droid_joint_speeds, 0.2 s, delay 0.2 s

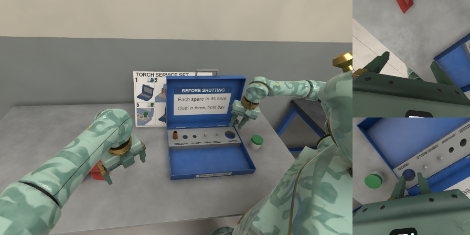R joints 82 74 -76 128 -124 98 -105, 402 -292 135, 7 14 -99, 78 61 15, 32. L joints 122 45 -114 105 132 -94 83, 491 226 189, 0 0 -100, 0 -100 0, 110. Torso joints 287. Base. Camera 193 304 688, 53 -50 -69, -66 -75 5

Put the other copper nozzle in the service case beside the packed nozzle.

[-0.21, 0.69, -0.03, -0.37, 0.76, -0.63, -0.35, 0.71, 0.00, 0.00, 0.00, 0.00, 0.00, 0.00, 0.00, 0.00, 0.000, 0.000, 0.000, 0.00]
